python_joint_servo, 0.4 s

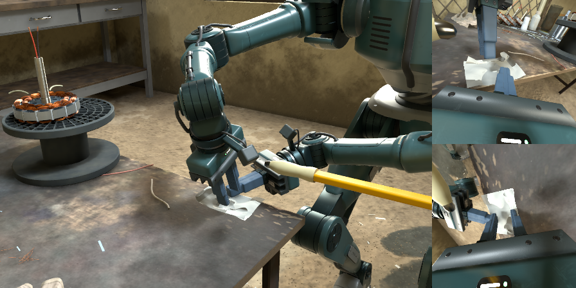R joints 76 31 -82 72 91 -103 -50, 487 -199 38, -35 -1 -94, 94 1 -35, 29. L joints 56 -11 -110 80 -25 -73 103, 438 -222 13, 88 -44 -19, -45 -89 -2, 0. Torso joints 125. Camera 1075 221 432, -74 -56 -38, -60 80 -2
right.servo_j([1.318, 0.548, -1.428, 1.252, 1.586, -1.792, -0.871])
right.gripper.move(0.029)
left.servo_j([0.975, -0.192, -1.921, 1.393, -0.441, -1.271, 1.793])
left.gripper.move(0.000)
torso.move(0.125)

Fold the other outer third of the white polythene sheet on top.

right.servo_j([1.318, 0.720, -1.402, 1.605, 1.436, -1.633, -0.713])
right.gripper.move(0.072)
left.servo_j([0.974, -0.190, -1.921, 1.393, -0.435, -1.269, 1.791])
